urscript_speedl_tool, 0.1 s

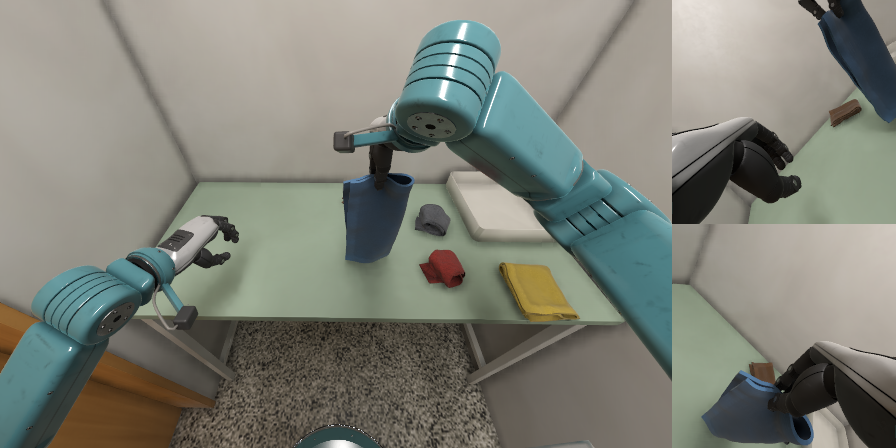R 74 247 353, 0 99 13, -3 -13 99, 1, tips 15 34 126, 22 50 125, 3 50 126. L -216 380 302, 13 87 48, -22 49 -84, 20, tips 15 -29 124, 21 -64 125, 4 -64 125. Base. Head -5 46. Camera 1365, 0 72 69, 100 0 0

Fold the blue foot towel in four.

speedl(in_tool([0.000, 0.000, 0.000, 0.00, 0.00, 0.00]), a=5) # right
rq_move(255) # right
set_thumb([0.000, 0.000, 0.000]) # right
set_index([0.000, 0.000, 0.000]) # right
set_middle([0.000, 0.000, 0.000]) # right
speedl(in_tool([0.000, 0.000, 0.000, 0.00, 0.00, 0.00]), a=5) # left
rq_move(202) # left
set_thumb([0.000, 0.000, 0.000]) # left
set_index([0.000, 0.000, 0.000]) # left
set_middle([0.000, 0.000, 0.000]) # left
set_base([-0.230, 0.000, 0.00])
set_head([0.00, 0.00])
